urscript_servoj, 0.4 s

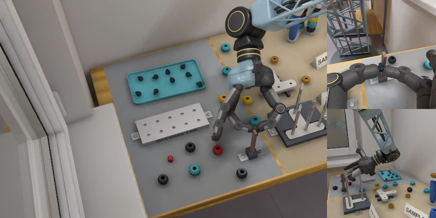R joints 22 66 49 96 -8 89 -45, 503 188 863, -87 17 -45, 19 98 0, 7, tips 0 -17 158, 30 95 176, 0 14 161, -30 95 176. Torso joints 447. Base. Camera -47 462 1715, 62 -6 -78, -19 -98 -8
servoj([0.3758, 1.1447, 0.8572, 1.6776, -0.1474, 1.5544, -0.7824])
rq_move(243)
set_thumb([0.000, -0.017, 0.158])
set_index([0.030, 0.095, 0.176])
set_middle([0.000, 0.014, 0.161])
set_ring([-0.030, 0.095, 0.176])
set_torso([0.447])
set_base([0.000, 0.000, 0.0000])

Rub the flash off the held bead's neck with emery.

servoj([0.3792, 1.1270, 0.8662, 1.6877, -0.1347, 1.5603, -0.7774])
rq_move(255)
set_thumb([0.000, -0.008, 0.153])
set_middle([0.000, -0.003, 0.151])
set_base([0.000, 0.000, -0.0001])
